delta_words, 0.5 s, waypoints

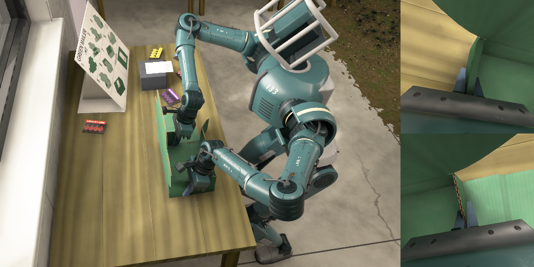R -62 1094 989, -30 95 -7, -22 0 98, 2. L -14 1089 764, -38 92 -9, -21 1 98, 9. Base. Camera 1111, 2 73 69, 100 -3 0

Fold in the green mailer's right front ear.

R right 8 up 7 away 4 tipaway 1 ccw 1 tipright 5 open 16 L left 16 down 5 near 2 cw 1 tipleft 1 close 1 B500500500
